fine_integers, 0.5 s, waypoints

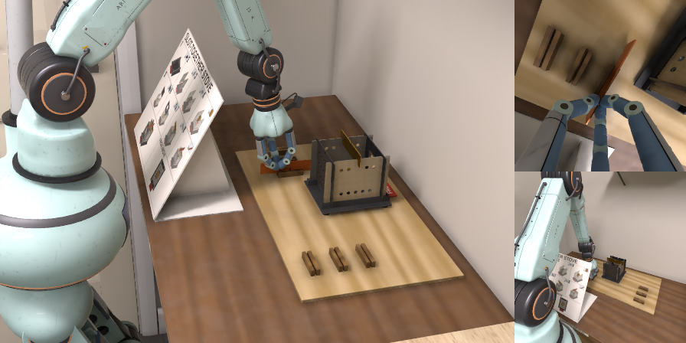R 445 57 867, 18 -1 -98, -8 -100 0, 0, tips 0 -10 147, 6 3 146, -5 3 146. Base. Camera -74 -1288 1697, 28 81 -51, 95 -32 1
44462,5731,86655,31211,-1231,2797,0,0,-951,14670,571,332,14583,-524,334,14605,0,0,0

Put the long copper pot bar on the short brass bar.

46155,3495,96193,31295,-1241,4247,322,0,408,13937,-978,-617,13449,1140,-623,13457,-5,1,0
